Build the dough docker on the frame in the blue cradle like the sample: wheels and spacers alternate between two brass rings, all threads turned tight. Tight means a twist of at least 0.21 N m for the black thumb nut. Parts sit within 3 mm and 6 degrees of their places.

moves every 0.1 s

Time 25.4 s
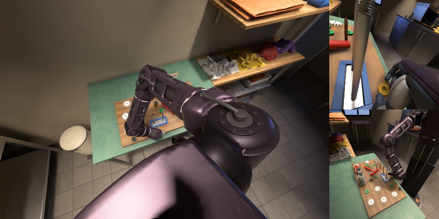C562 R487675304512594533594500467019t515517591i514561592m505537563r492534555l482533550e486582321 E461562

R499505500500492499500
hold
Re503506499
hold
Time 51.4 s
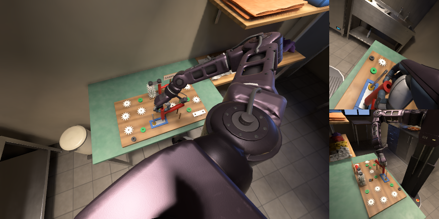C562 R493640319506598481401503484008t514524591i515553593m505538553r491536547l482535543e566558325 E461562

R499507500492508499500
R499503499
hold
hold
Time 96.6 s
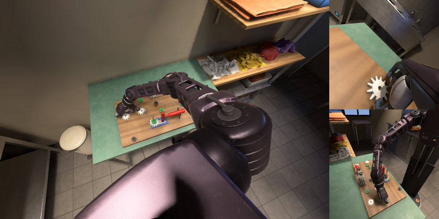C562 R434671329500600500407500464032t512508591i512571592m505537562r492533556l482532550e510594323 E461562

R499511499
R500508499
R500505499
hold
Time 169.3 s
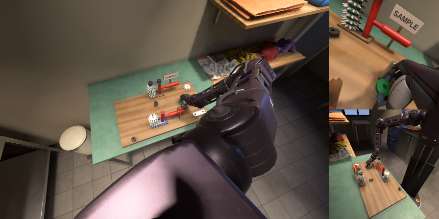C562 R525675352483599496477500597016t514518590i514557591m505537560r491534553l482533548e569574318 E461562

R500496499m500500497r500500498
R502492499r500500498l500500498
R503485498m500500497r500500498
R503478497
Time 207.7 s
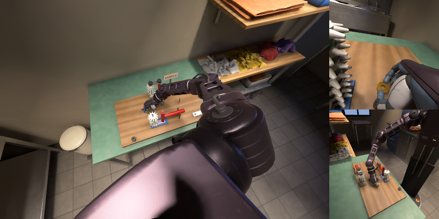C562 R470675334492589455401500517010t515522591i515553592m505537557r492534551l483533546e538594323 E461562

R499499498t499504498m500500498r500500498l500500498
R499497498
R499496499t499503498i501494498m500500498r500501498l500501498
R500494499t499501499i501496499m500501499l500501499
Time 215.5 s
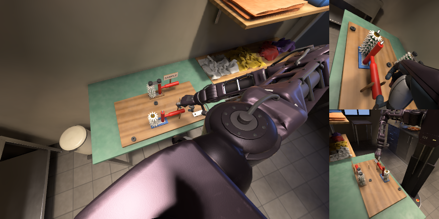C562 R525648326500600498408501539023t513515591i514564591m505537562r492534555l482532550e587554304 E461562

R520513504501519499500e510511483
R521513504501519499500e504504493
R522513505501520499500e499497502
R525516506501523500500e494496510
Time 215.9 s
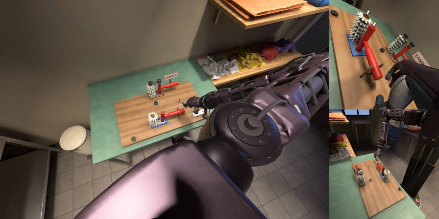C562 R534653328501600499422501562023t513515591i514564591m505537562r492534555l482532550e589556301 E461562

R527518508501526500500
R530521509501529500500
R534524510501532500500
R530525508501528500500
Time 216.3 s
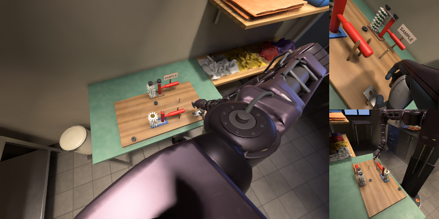C562 R547662332500600500451500587023t513515591i514564591m505537562r492534555l482532550e584556308 E461562

R522523506500521500500
R513517504500513500500
hold
R501502500
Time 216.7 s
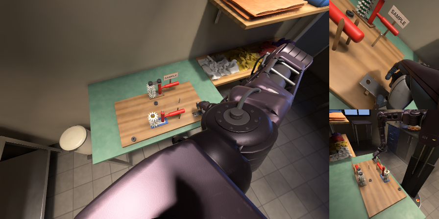C562 R552668333500600500465500594023t513515591i514564591m505537562r492534555l482532550e578560314 E461562

R499500499500501499500
hold
hold
R499505500e498504501
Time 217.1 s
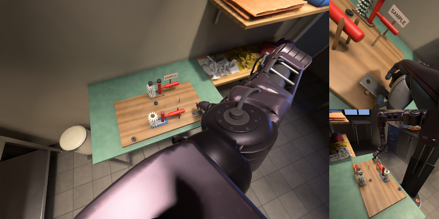C562 R552668333500600500466500594023t513515591i514564591m505537562r492534555l482532550e578560315 E461562

R500511499500501500500e494510504
R500514499
R499512500
R498508500
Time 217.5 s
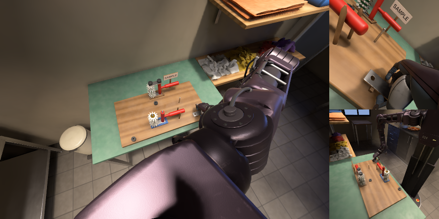C562 R552673333500600500467500594023t513515591i514564591m505537562r492534555l482532550e575564316 E461562

R499505499
hold
R499500500
hold
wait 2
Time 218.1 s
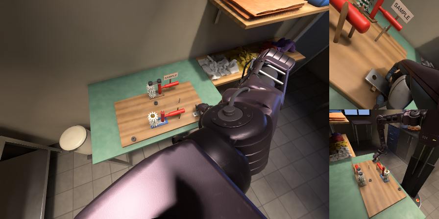C562 R552674333500600500467500594023t513515591i514564591m505537562r492534555l482532550e574565317 E461562

Rt501512500i501489501
hold
Rt501510500i501489500
Rt500497499i501498498
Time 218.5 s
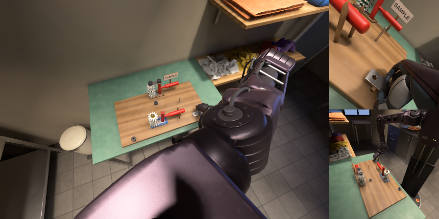C562 R552674333500600500467500594013t514521592i514558593m505537562r492534555l482532550e574565317 E461562

Rt500499498i501496497m500500498r500500499l500501499
Rt500502497i501495496m500500497r500500497l501500498
Rt500504498i500496498l501500498
Rt501506499i501495499m500500497r500500498l501500498e504501496
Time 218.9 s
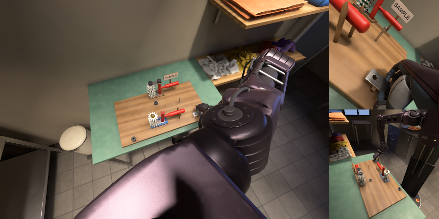C562 R552674333500600500467500594014t514520590i514557591m505537560r492534553l483533548e574565317 E461562

R498493499t500505499i501494499r500500498l500500498
R497483498m500500497r500500498l500500498
R489471497500499500500r500500498l500500498
R478461494500497500500
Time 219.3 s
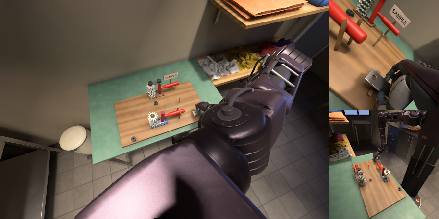C562 R549666332501600500466500594013t514521591i514557592m505537556r492534550l482533545e579561314 E461562

R468456492500493500500m500500498r500500498l500501498
R462458491499488500500e515479485
R460464491499482500500e510484490
R461470491498477500500i501493497m500501498r500501499l500501499
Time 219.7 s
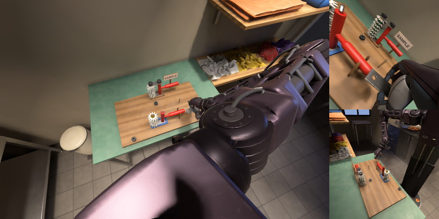C562 R535652329501600499450501587013t514521591i514557592m505537555r492534549l482534544e585553308 E461562

R462475492498472499500
R465478493497469497500
R467481493496466496500
R469483493496465495500r499501499
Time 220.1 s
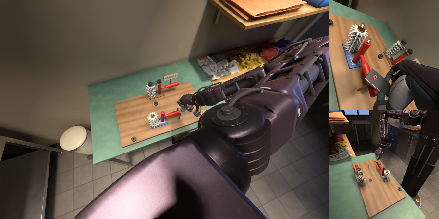C562 R522644326506600496419508559014t514521591i514556592m505538553r492535548l482535543e585551307 E461562

R470486494497464495500
R472488494498463494500
R473489493498461494500
R474490492498460495500
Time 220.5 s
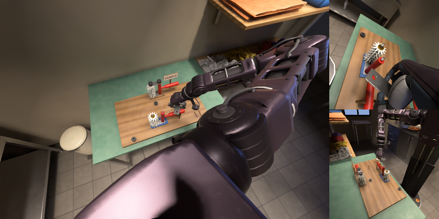C562 R512639324516599499402516512014t514521591i514556592m505538553r491535547l482535543e582553312 E461562

R475491491499459498500
R477492492499459500500
R479493493499459501500
R480494494498459503500
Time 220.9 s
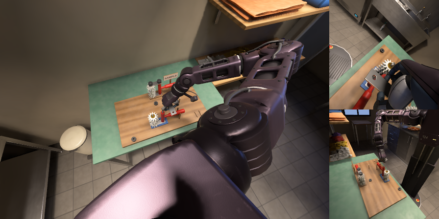C562 R503636322515599506410516459014t514521591i514556592m505538553r491535547l482535543e575559317 E461562

R481495494497458504500
R482496495496458505500
R482497495495458505500
R483499496494458505500
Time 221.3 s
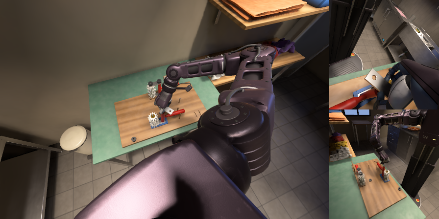C562 R496635320504600506445507417014t514521591i514556592m505538553r491535547l482535543e566566323 E461562

R483500496494457503500
R483501496495457502500e458515518
R483503496497458501500e453504520
R483507496498458500500e449492521
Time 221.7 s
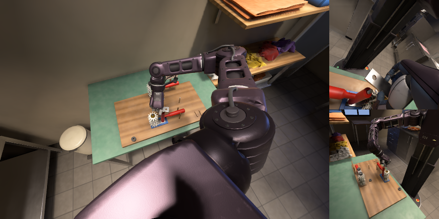C562 R490635318499600500500500400014t514521591i514556592m505538553r491535547l482535543e551571330 E461562

R486510496500463499500e450486518
R490514497501473499500e461491511
R495512498501484500500e477497505
R498507498500492500500
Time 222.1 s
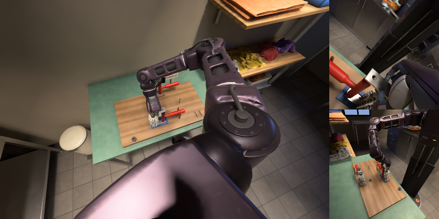C562 R487640318500600500533500406014t514521591i514556592m505538553r491535547l482535543e536568335 E461562

R500502499
hold
hold
hold
R500501498501500500500
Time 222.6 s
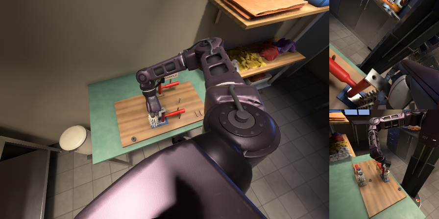C562 R487640318500600500534500406014t514521591i514556592m505538553r491535547l482535543e534568335 E461562

R500504497502500501500e501499500
R500505497e498497501
R500505498e497497501
R500505499e496498501
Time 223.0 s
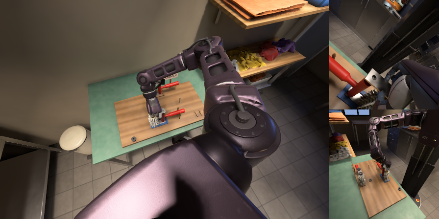C562 R487642317499600501534502406014t514521591i514556592m505538553r491535547l482535543e534567336 E461562

R500506499e498501500
R500506499e497501500
R500505498e497501500
R500505499e498501500
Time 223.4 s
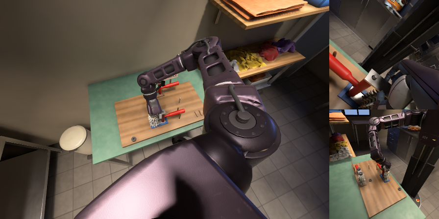C562 R487645317499600501534501406014t514521591i514556592m505538553r491535547l482535543e532567336 E461562

Re499502500
R500501499
hold
hold
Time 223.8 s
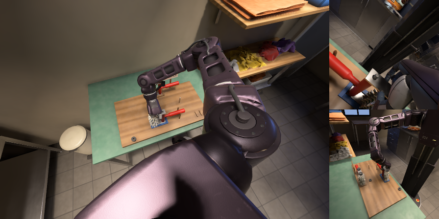C562 R487645317499600501534502406014t514521591i514556592m505538553r491535547l482535543e532568336 E461562

Rt500502499i500496499
Rt500501500i500499500e497496501
Rt500498500i500502500
Rt500496500i500504500
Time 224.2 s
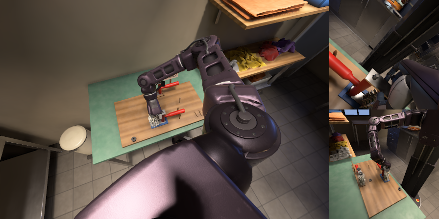C562 R487646317499600501534502406016t514519591i514558592m505538553r491535547l482535543e532567336 E461562

Rt499493501i499506499m500499502r500500501l500500501
Rt499495499m500499505l500499503
Rt500499499r500499505
Rt500501499m500500505r500499503l501499504
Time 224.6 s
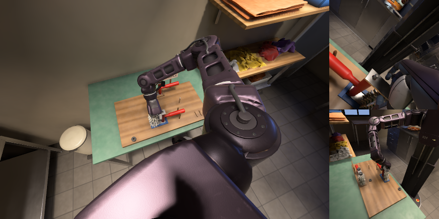C562 R487646317499600501534502406023t513514590i513564592m505537558r491535551l481534546e532567336 E461562

Rm500500505l500500503
R499498499i500499500r500500502
R499495499l500500501
R500491499l501500501
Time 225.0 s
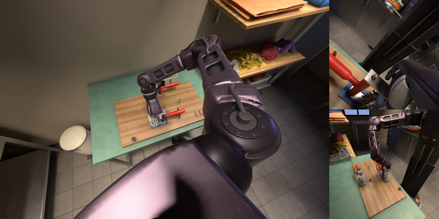C562 R487644317499600501534502406022t513515590i513563592m505537562r491534553l481534548e532566336 E461562

R498486497500502500500r500500502
R493481494500505500500
R485482488500512500500l500500501
R474491480499522500500r500500501
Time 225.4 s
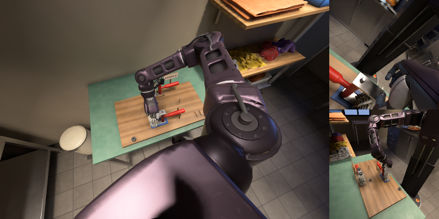C562 R483638315499600502524502403022t513515590i513563592m505537562r491534555l482533549e533564336 E461562

R466502474499529500500e490506500
R463512471499532500500l501499500e487508500
R463519471500533500500
R464524472500532500500
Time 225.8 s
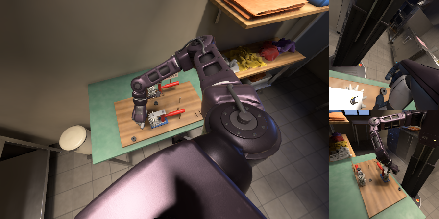C562 R469643304501600501481501402022t513515590i513563592m505537562r491534555l482533550e528567336 E461562

R465528472499531501500
R466532473499530501500
R468536475500528501500
R471541478500525501500
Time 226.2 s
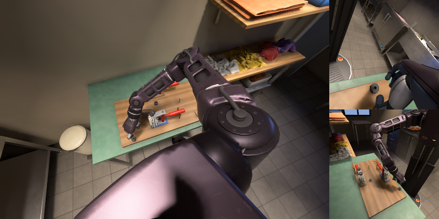C562 R456656295501600500445501416022t513515590i513563592m505537562r491534555l482533550e520575334 E461562

R478540482500519501500e478523489
R487534488500512501500e484519490
R494525494501506501500
hold
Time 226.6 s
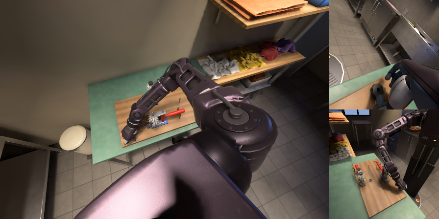C562 R452668291501600500433500425022t513515590i513563592m505537562r491534555l482533550e513583330 E461562

R500504499
hold
hold
R499506499500505500500
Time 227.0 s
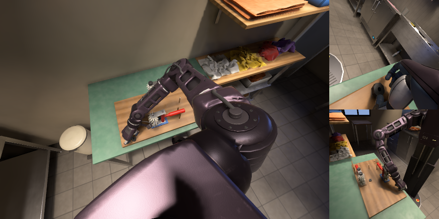C562 R451668291500600500433500426022t513515590i513563592m505537562r491534555l482533550e513584330 E461562

R499511499500510500500
R500514499
R500512499
R500509499500501500500
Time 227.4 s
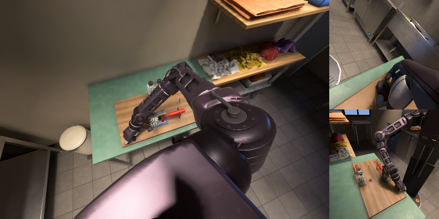C562 R451673291500600500427500432022t513515590i513563592m505537562r491534555l482533550e513586328 E461562

R500505499
R500502499
hold
hold
hold
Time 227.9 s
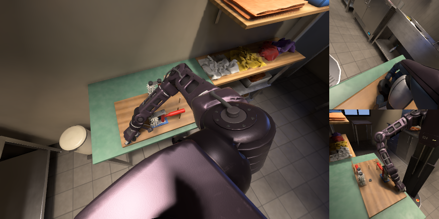C562 R451674291500600500427500432022t513515590i513563592m505537562r491534555l482533550e513587328 E461562

Rt501511500i501488500
hold
Rt501510500i501492500
Rt500498499i501499498
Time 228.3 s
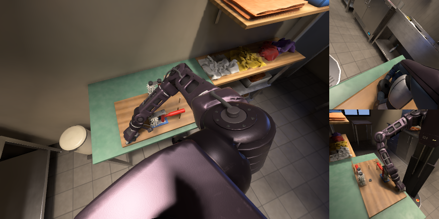C562 R451674291500600500427500432012t514521592i514556593m505537562r491534555l482533550e513587328 E461562

Rt500500498i501496497m500500499r500500499l500500499
Rt500501498i501494497m500500497r500500498l500500498
Ri500496499
R499499499t500505499i500495499m500500497r500500498l501500498
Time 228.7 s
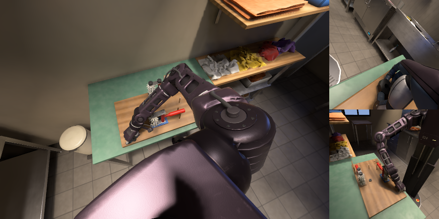C562 R451674291500600500427500432013t514520590i514556591m505537559r491534553l482533548e513587328 E461562

R500493499m500500497r500500498l501501498
R500484499i501494498r500500498
R503470501m500500497r500500498l500500498
R507456504500499500500e515471515
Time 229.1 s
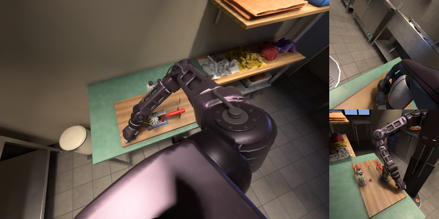C562 R452666292500600500427500432013t514521591i514556592m505537556r492534551l482533546e515584330 E461562

R514447509500498500500m500500498r500500498l500500498e523462517
R523444515500497500500m500500498r500500498
R533449521500495499500
R541456526500494499500
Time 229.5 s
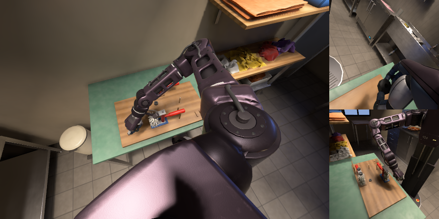C562 R462646299500600501430500429013t514521591i514556592m505537554r492534549l482533544e527569336 E461562

R547467530500494499500m500501499r500501499l500501499
R551476534500493500500
R551486535499493500500
R550493535499493500500
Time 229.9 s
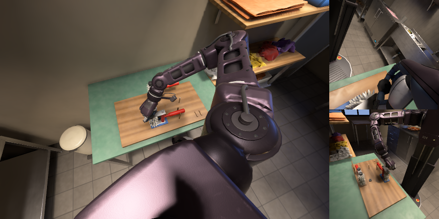C562 R481638312499600500436500423013t514521591i514556592m505538553r492535548l482534543e549562333 E461562

R544500530500494499500r500501499l500501499
R533504522500495499500e519495492
R520506513
R508503506
